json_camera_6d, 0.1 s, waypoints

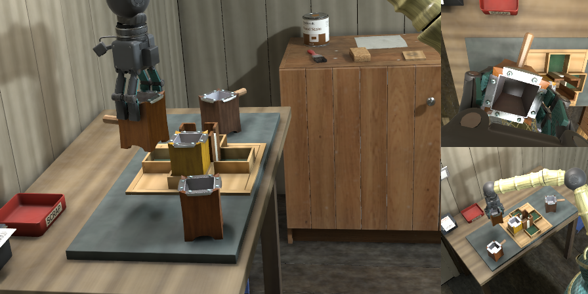R -166 -83 1526, 7 92 38, 45 -37 81, 80. Camera 727, -8 -92 -38
{"arm": {"position": [-0.166, -0.083, 1.526], "rotation": [-0.888, -0.116, 0.445, 0.455, -0.365, 0.812], "gripper": 0.080}}

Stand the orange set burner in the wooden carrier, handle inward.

{"arm": {"position": [-0.123, -0.144, 1.611], "rotation": [-0.973, 0.148, -0.176, -0.220, -0.375, 0.901], "gripper": 0.068}}
